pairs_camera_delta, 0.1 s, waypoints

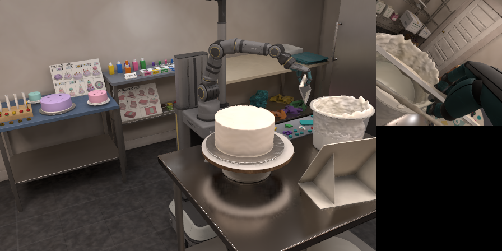R 569 -198 1738, 26 93 27, 79 -5 -61, 0, tips 9 26 105, 18 37 100, 3 40 101. Base. Camera 895, -4 -91 -42

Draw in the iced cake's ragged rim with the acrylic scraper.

position x=+73 y=-3 z=+52 rotation rx=+2.9 ry=+3.5 rz=+7.0 grip=-1 thumb thumb_x=+2 thumb_y=+15 thumb_z=-4 index index_x=-2 index_y=-7 index_z=-4 middle middle_x=+1 middle_y=-5 middle_z=-3 | base forward=+0 left=+1 turn_left=+0.0
